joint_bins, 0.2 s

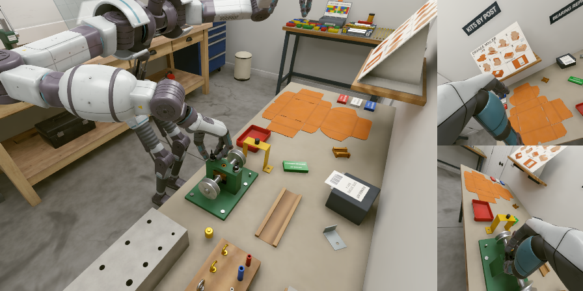R joints 96 89 -78 112 99 -49 -19, 603 -464 133, 0 0 -100, 80 60 0, 19, tips 21 39 154, 34 77 155, 9 80 154. L joints 110 43 -48 114 68 -112 57, 659 164 462, 0 0 -100, -100 0 0, 119, tips 22 14 152, 30 -130 154, 6 -130 154. Torso joints 478. Base. Camera 875 -1007 656, -32 71 -63, 91 42 0

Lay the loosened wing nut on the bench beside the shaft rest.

128 128 128 128 128 128 128 24 128 130 128 128 126 128 128 126 128 128 128 128 128 128 128 128 255 128 128 128 128 128 128 128 128 128 128 128 128 128
